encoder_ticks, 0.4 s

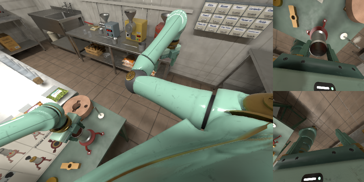R joints 70 -23 56 104 34 162 37, 431 -374 349, 0 0 -100, 0 -100 0, 110. L joints 72 48 -95 123 97 -97 159, 338 181 182, -2 -1 -100, 79 -61 -1, 51. Torso joints 452. Base. Camera 101 -33 682, 55 -27 -79, -44 -90 0
2841,1781,2683,3234,2433,3896,2469,110,2866,2590,968,3442,3156,948,3855,51,452,0,0,2048

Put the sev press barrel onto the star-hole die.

2840,1781,2682,3232,2433,3896,2470,110,2854,2587,966,3433,3138,956,3837,45,452,0,0,2048
